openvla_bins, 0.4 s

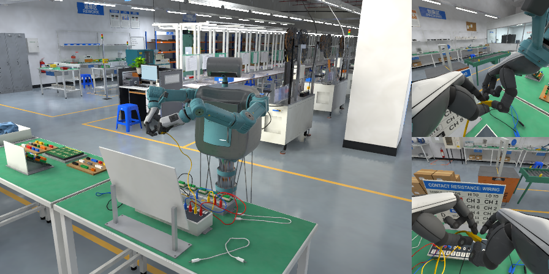R -220 -12 1572, 53 85 -1, -74 46 -49, 11, tips 17 28 107, 17 66 108, 7 43 72. L -209 -23 1553, -42 59 69, 83 -6 55, 0, tips 15 -35 124, 16 -56 125, 6 -44 63. Base. Camera 832, 1 -96 -28

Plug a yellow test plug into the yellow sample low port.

115 107 130 128 128 128 30 128 128 128 128 128 128 128 128 129 131 128 128 125 129 126 0 128 128 128 128 128 128 128 128 128 128 128 128
